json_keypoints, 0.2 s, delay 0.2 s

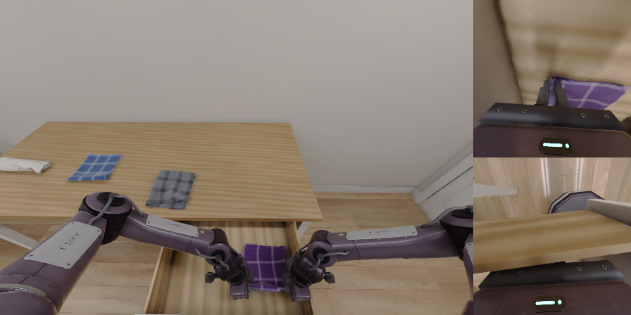R 252 -187 698, -10 11 -99, -100 0 10, 4. L 259 -40 696, -10 -31 -95, 99 0 -11, 12. Base. Head 0 45. Camera 136 -1 1482, 70 0 -71, 0 -100 0
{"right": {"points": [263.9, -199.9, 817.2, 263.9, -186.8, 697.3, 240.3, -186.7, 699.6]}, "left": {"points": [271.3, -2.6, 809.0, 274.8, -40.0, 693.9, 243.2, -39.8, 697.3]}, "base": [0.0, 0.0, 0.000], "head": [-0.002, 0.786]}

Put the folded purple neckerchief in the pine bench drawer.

{"right": {"points": [260.9, -200.1, 817.0, 274.9, -187.5, 695.6, 222.5, -187.3, 701.0]}, "left": {"points": [268.1, -2.5, 809.5, 280.9, -39.9, 693.5, 231.4, -39.7, 698.6]}, "base": [0.1, -0.1, 0.000], "head": [-0.001, 0.786]}
